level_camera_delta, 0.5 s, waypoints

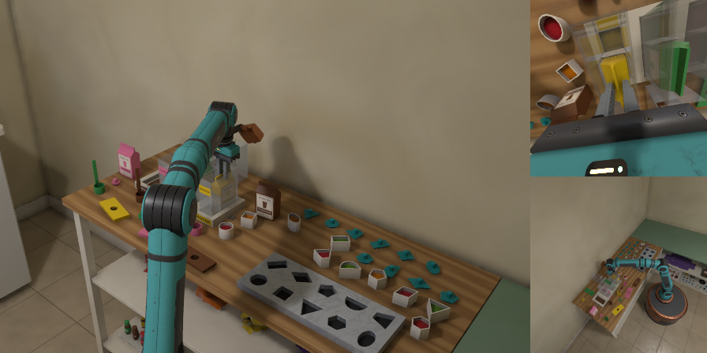R -126 960 1682, -1 100 2, -78 -2 62, 16. Base. Camera 1103, 1 50 87, 100 -2 0

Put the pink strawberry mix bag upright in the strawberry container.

R500443500 B500501500
